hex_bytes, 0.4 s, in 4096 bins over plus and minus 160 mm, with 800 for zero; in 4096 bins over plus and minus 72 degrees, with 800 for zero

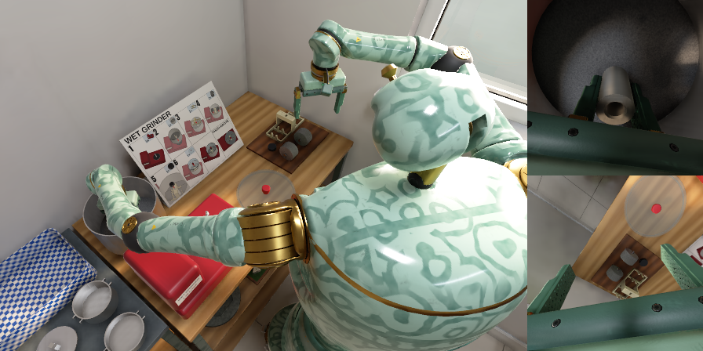R 152 577 694, 0 100 0, -98 0 -19, 110. L -458 897 528, 0 100 0, -99 0 -13, 35. Base. Camera 968, 0 78 62, 100 0 0

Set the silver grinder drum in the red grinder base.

8008008008008008000008057FB3C47FE80980BC64800800800
